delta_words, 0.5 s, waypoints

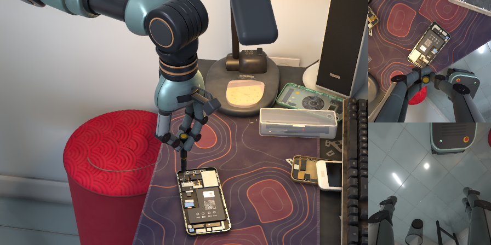R -697 761 355, 0 100 0, 81 0 58, 126, tips 0 -75 146, 12 74 147, -12 74 147. L -16 703 780, 0 100 0, -74 0 -67, 0, tips 0 6 145, 12 -6 146, -12 -4 146. Camera 826, -1 65 76, 100 1 0

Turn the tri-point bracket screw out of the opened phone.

R right 0 L left 5 away 6 cw 65t500494497i500505498m500504498
